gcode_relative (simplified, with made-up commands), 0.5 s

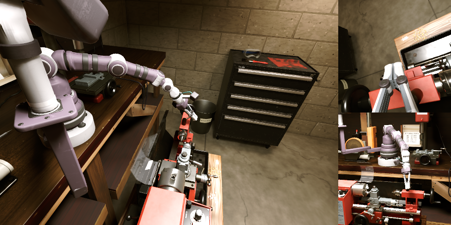R 454 -142 1028, 55 -30 -78, -73 -63 -28, 0. Camera 26 -574 1465, 47 67 -58, 84 -54 5

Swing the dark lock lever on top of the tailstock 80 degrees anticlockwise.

G91 G1 X-1.2 Y27.8 Z1.2 A5.1 B2.0 C3.2 S5.0
